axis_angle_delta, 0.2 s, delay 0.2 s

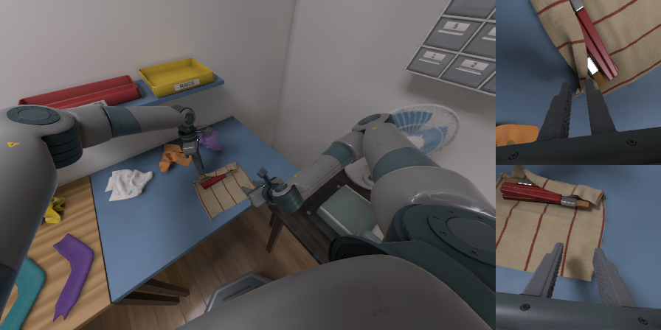R 491 -191 48, 71 15 -69, 21 -98 0, 45. L 658 -18 60, -14 -1 -99, -97 22 13, 21. Base. Head -23 49. Camera 128 -32 651, 60 -25 -76, -38 -92 0

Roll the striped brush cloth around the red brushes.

right position: 0.0 0.0 0.0
left position: -0.2 0.0 -2.2; rotation: 0.29 0.93 -0.21 4.2
base: 0.0 0.0 0.0
